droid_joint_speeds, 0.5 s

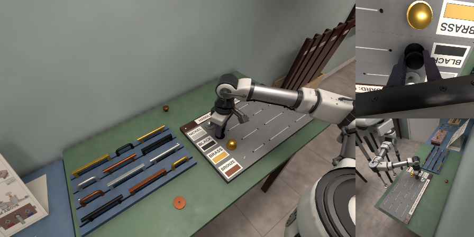R joints 81 86 -88 120 -93 94 -162, 633 -155 53, 0 0 -100, -34 94 0, 30. Torso joints 619. Base. Camera 310 203 613, 63 -32 -71, -53 -85 -8

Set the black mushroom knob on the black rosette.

[0.00, -0.01, -0.01, 0.00, -0.01, -0.01, 0.19, 1.00, 0.000, 0.000, 0.000, 0.000]
